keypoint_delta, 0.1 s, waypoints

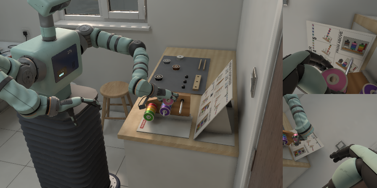R -216 536 778, 46 87 19, 80 -50 32, 81, tips 13 -10 103, 18 89 104, 3 90 105. L 98 681 1092, 24 75 61, -97 17 17, 49, tips 12 -7 105, 18 -69 105, 3 -70 105. Base. Camera 875, -2 51 86, 100 5 0

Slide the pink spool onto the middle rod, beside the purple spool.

R500500500t500500500i500500500m500500500 L466547457519471525490483521t501486499i499509499m500505499 B500500500
